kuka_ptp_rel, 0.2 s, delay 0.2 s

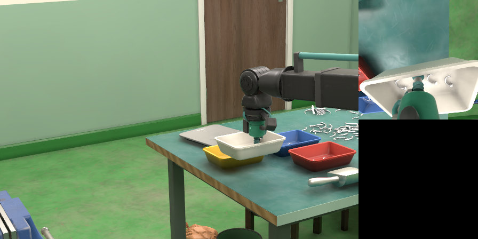R joints -15 86 94 81 0 -87 14, 682 166 71, 0 0 -100, -2 100 0, 0. Torso joints 554. Camera -525 991 568, 86 -43 -26, -46 -89 -3

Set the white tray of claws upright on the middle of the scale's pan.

PTP_REL {A1 1.63, A2 0.17, A3 19.0, A4 19.2, A5 -0.30, A6 0.29, A7 -3.41}
